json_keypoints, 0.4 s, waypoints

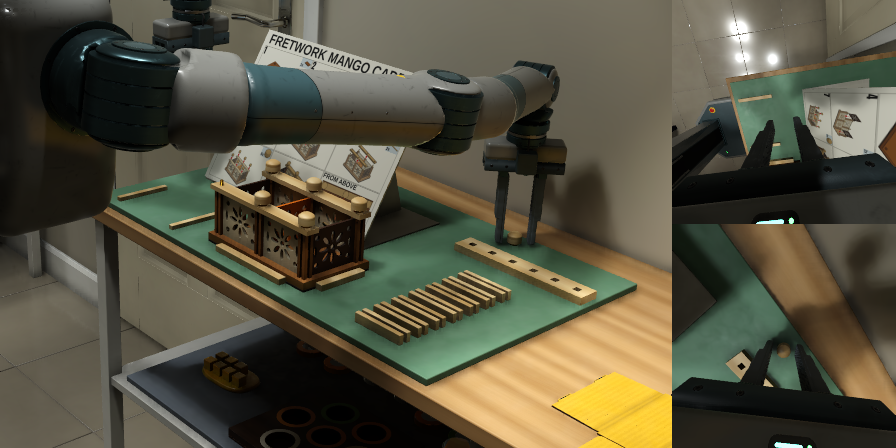R 812 -243 28, 0 0 -100, 70 -71 0, 42. L 516 265 165, 0 0 -100, 100 -1 0, 36. Camera -596 -1293 747, 64 67 -38, 74 -67 5
{"right": {"points": [812.0, -242.5, 148.3, 790.3, -220.7, 28.3, 833.7, -264.5, 28.3]}, "left": {"points": [515.9, 265.3, 284.7, 544.1, 264.6, 164.8, 488.2, 265.0, 164.7]}}

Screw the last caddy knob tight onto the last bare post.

{"right": {"points": [811.8, -242.9, 147.7, 805.0, -235.9, 27.6, 819.1, -250.0, 27.7]}, "left": {"points": [515.7, 265.6, 284.8, 543.9, 264.9, 164.8, 488.1, 265.3, 164.7]}}
